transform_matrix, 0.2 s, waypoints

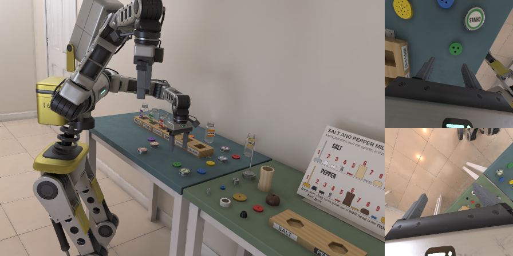R 331 -441 442, 0 0 -100, 0 100 0, 110. L 433 70 80, 0 0 -100, -76 -65 0, 64. Base. Camera 441 -1345 644, 3 95 -32, 100 0 10
right matrix: -1.000 0.000 0.000 0.331 0.000 1.000 -0.001 -0.441 0.000 -0.001 -1.000 0.442; gripper: 0.110
left matrix: 0.648 -0.762 -0.005 0.433 -0.762 -0.648 0.005 0.070 -0.007 0.000 -1.000 0.080; gripper: 0.064
base: 0.000 0.000 0.000

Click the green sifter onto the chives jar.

right matrix: -1.000 0.000 0.000 0.331 0.000 1.000 -0.001 -0.441 0.000 -0.001 -1.000 0.441
left matrix: 0.649 -0.761 0.000 0.436 -0.761 -0.649 -0.003 0.043 0.002 0.002 -1.000 0.057
